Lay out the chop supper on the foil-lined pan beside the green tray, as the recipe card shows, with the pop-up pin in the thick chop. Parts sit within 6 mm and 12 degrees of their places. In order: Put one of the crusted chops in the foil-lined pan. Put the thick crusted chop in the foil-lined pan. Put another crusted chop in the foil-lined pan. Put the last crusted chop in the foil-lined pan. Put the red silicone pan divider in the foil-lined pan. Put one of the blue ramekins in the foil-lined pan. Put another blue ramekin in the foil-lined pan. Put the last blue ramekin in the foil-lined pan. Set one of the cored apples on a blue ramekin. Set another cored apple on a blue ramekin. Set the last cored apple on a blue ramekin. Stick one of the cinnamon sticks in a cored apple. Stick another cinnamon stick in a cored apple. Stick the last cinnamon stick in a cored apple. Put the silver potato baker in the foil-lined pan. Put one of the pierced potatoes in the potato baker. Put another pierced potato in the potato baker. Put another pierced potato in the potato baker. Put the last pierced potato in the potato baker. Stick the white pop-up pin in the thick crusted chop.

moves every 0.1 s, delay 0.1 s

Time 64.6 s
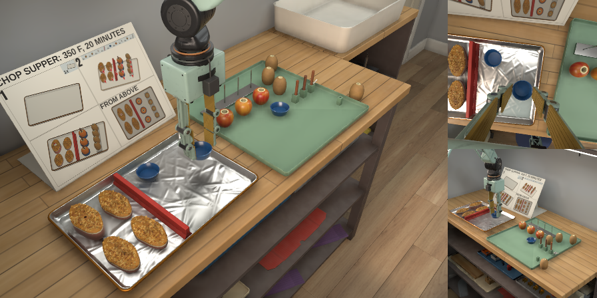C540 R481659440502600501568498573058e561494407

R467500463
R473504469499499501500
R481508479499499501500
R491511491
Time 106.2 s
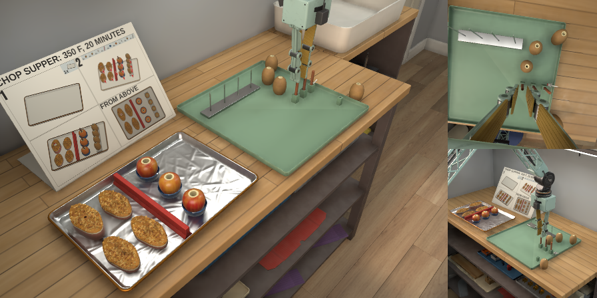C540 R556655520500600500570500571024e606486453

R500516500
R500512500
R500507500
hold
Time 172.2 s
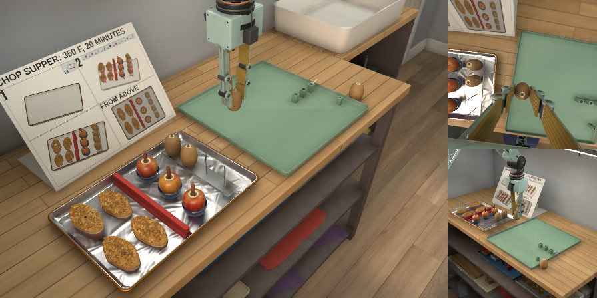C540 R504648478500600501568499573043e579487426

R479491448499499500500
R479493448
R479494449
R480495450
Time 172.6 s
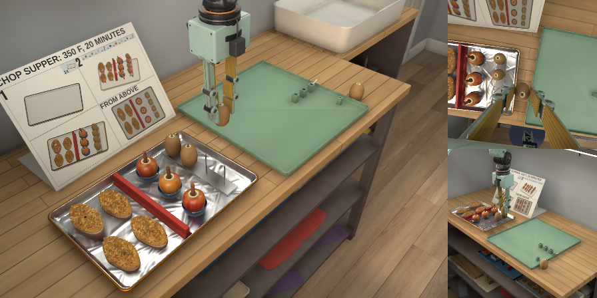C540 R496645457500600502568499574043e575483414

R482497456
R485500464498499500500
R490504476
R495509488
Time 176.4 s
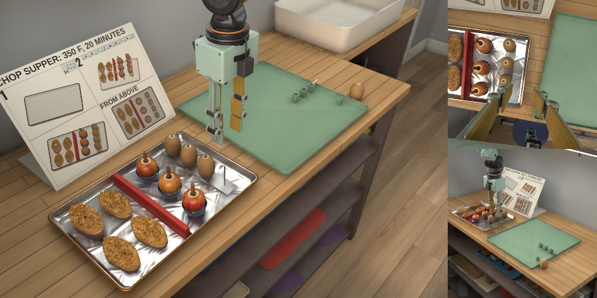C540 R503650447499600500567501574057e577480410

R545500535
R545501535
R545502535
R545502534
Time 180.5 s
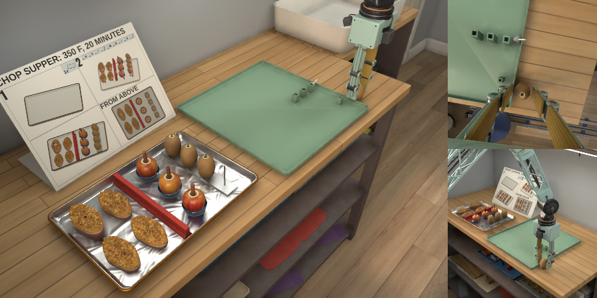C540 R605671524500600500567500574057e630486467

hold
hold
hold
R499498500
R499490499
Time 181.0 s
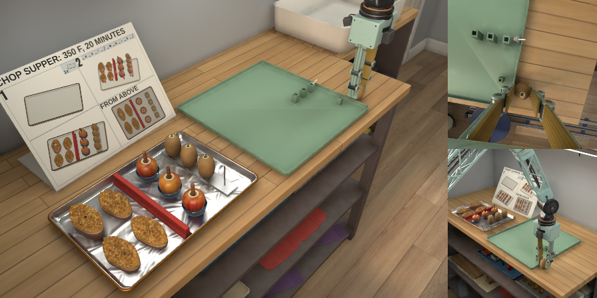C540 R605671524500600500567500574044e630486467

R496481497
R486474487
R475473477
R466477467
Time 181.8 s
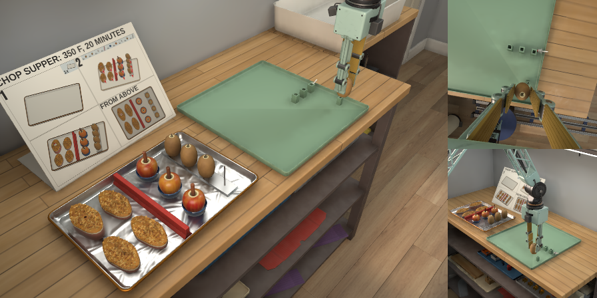C540 R587656508501600502567498574044e621475449

R458493460
R458492460
R458493461
R458493460
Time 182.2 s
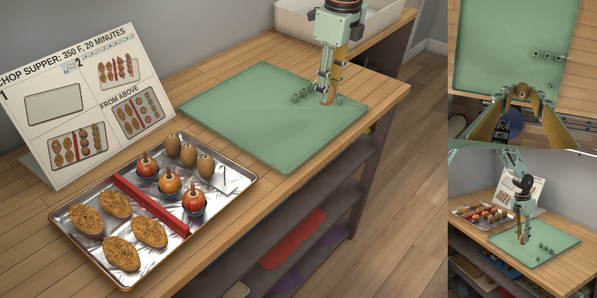C540 R570653492501600502567498574044e612472438

R458494460
R458493460
R458493460
R457493460
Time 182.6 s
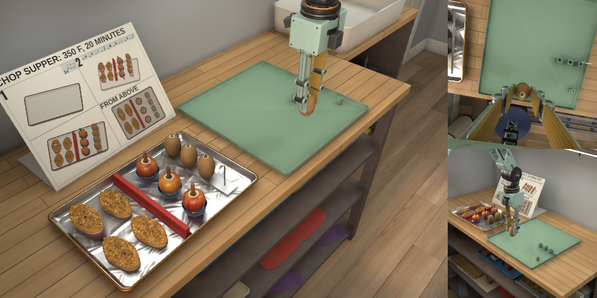C540 R553650475501600501567498574044e603470427

R457493461
R458493461
R458493460
R457493460
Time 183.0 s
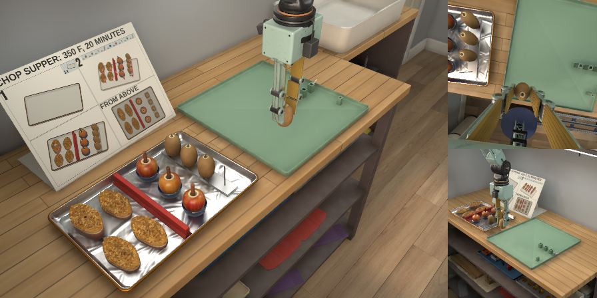C540 R536647459501600501567498574044e595470416

R458493460
R457493460
R458494460
R458496462
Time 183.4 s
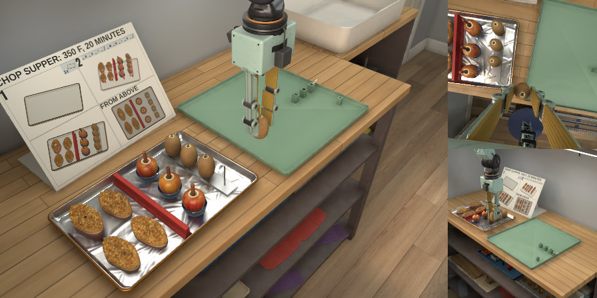C540 R518644443501600501567498574044e587471406

R461498464
R467502469
R475506476
R485510487
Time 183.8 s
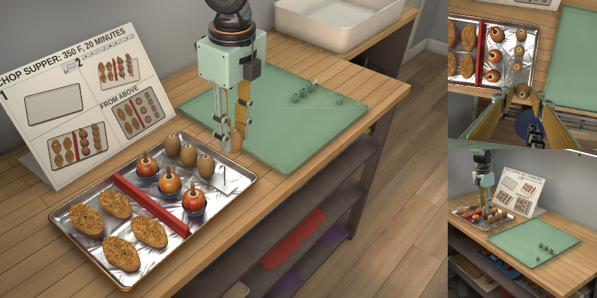C540 R502643428502600501567498574044e579474398

R494511496
R500508501
R501503501
hold
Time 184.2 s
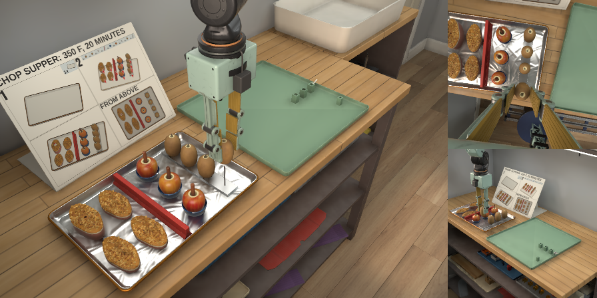C540 R499646425500600500567500574044e575477397

hold
R499507500
R500514500
R499518501
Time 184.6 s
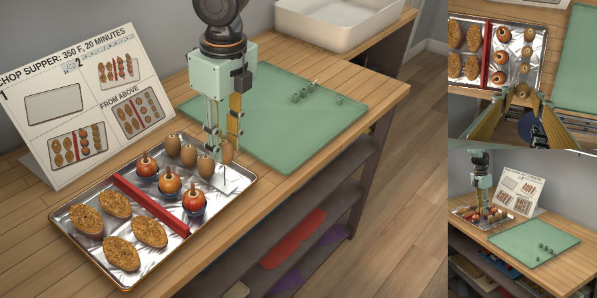C540 R499647425500600500567500574044e575477397

R500518500
R500521500
R500525500
R500527500
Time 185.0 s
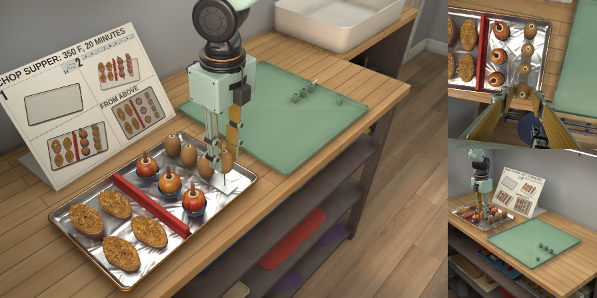C540 R498655425500600500567500574044e571481399

R500526500
R501521500
R501514500
R501506500
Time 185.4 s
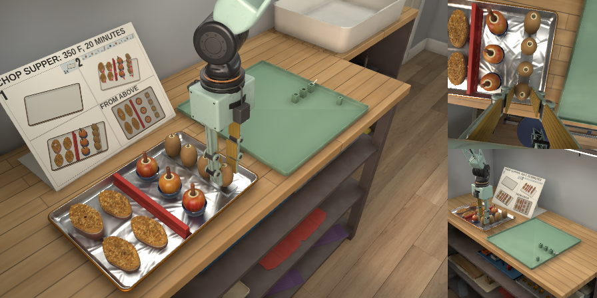C540 R498666425500600500567500574044e565487401

hold
hold
R500500500500500500510
R500500500500500500509
hold
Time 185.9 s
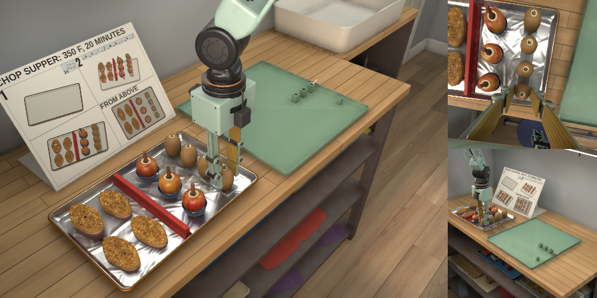C540 R499667425500600500567500574044e565488401

hold
R499498500
R499491500
R500481500
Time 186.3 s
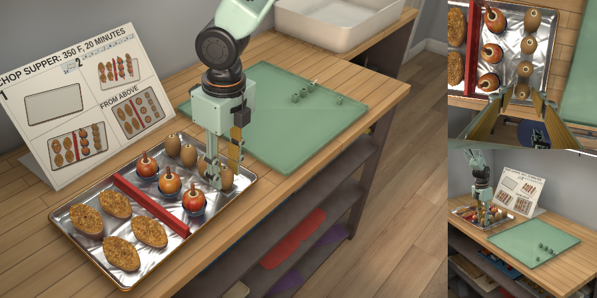C540 R499667425500600500567500574053e565488401

R503467503500503500500
R506460509500507500500
R515464523500512500500
R523476536500515499500
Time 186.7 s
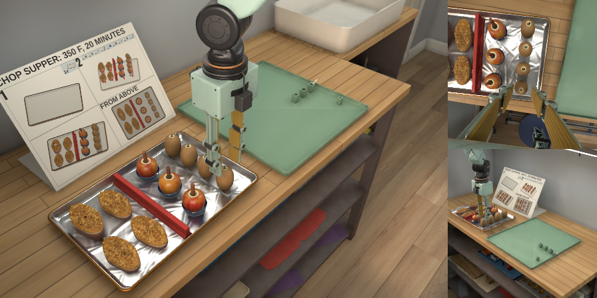C540 R500655426499600500570500571053e572481400

R529486545500518499500
R530492547500518499500
R530496548500518499500
R530499548500518499500
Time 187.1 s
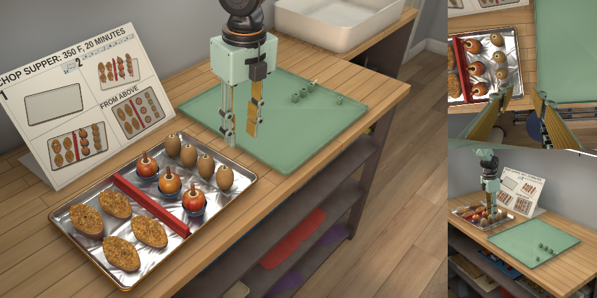C540 R510648443499600500585501553053e582476407

R530502547501518499500
R531502547501517499500
R531503548501517499500
R531504548501518499500
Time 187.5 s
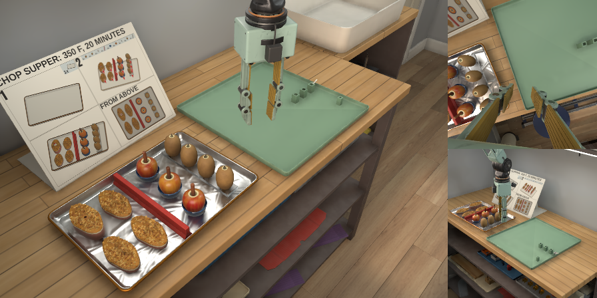C540 R523648462499600499596501529053e589475419

R530505547501518499500
R530505547502518499500
R530505547502518499500
R530504547502518499500
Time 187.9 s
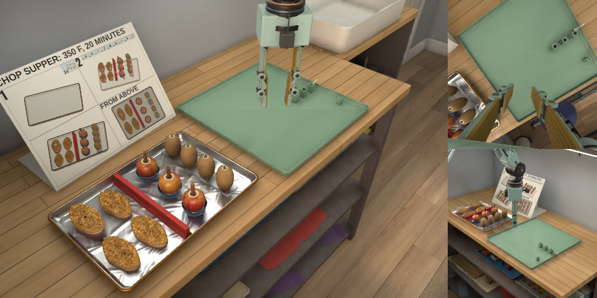C540 R536650481499600499600501504053e595477431

R530505548501517499500
R530505548501517499500
R530506548502518499500
R530505546502518499500
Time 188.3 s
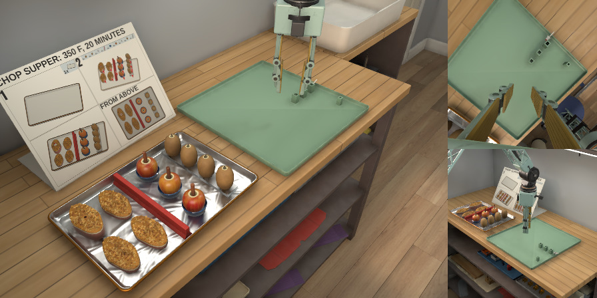C540 R548652501499600498598501479053e602480443

R530506546502518499500
R530506548501518499500
R530506548502517499500
R530507546502517499500
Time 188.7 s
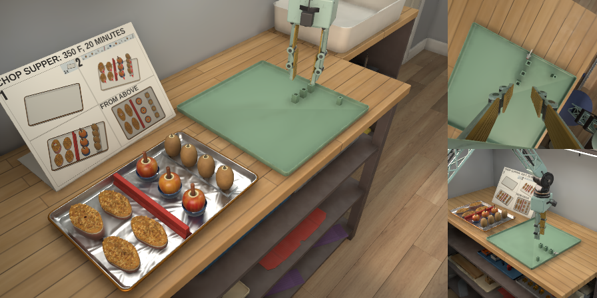C540 R561654520499600499589500454053e609485454

R528508544502517499500
R526509542502516499500
R522511535501513499500
R517511526502510499500
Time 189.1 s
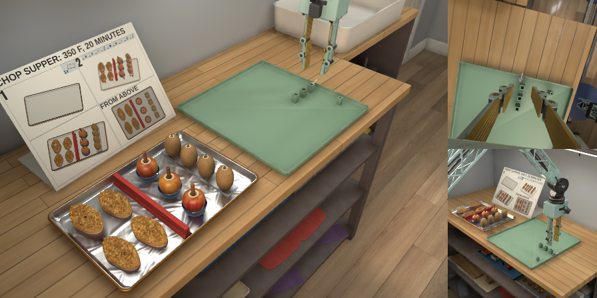C540 R573657539500600499575499434053e615491465

R509511515502506500500
R503511505
hold
R500503499
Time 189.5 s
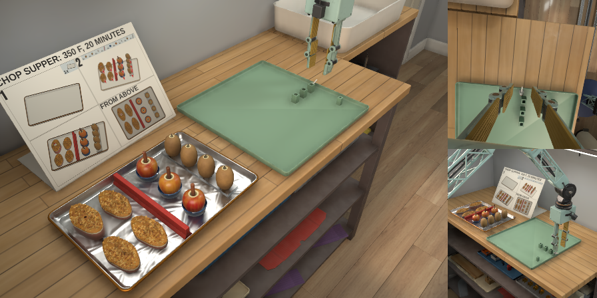C540 R577661546500600499568499427053e617495471

R500500499501500499500
hold
hold
hold
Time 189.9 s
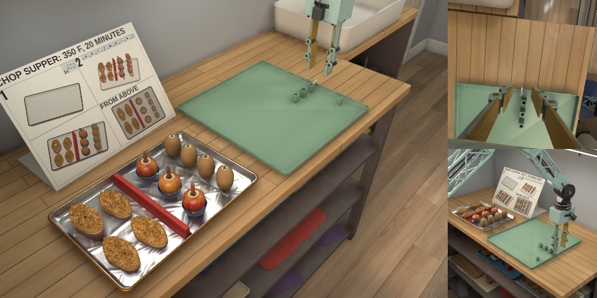C540 R577662546500600500568500427053e617495471

R500508500500499500463
R500515500
R500521501
R500519501
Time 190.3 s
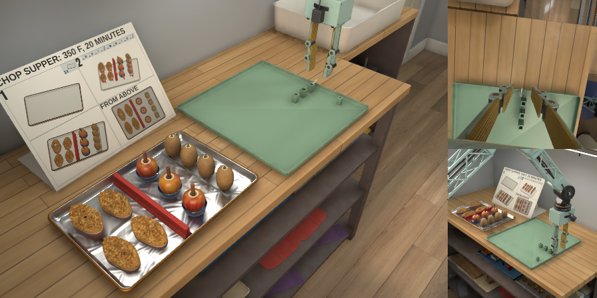C540 R577665546501600500569500428053e616497472

R500515500
R500511499
R500506500
hold
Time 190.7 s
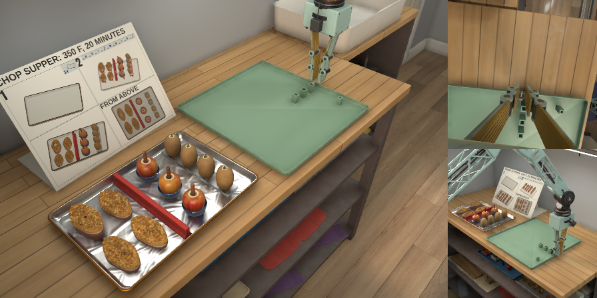C540 R577671546501600500569499428016e615501475

hold
R500500500500500501484
hold
hold
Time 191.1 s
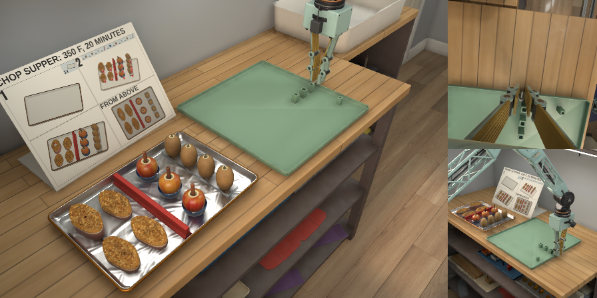C540 R577672546500600500569500428015e615501475

hold
hold
hold
R500498500
R500490500
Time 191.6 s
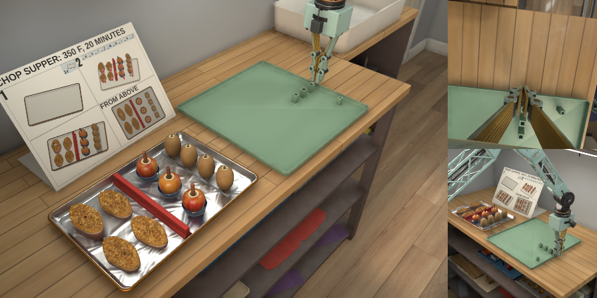C540 R577672546500600500569500428002e615501475

R499479500
R492469500
R482466502
R467479504
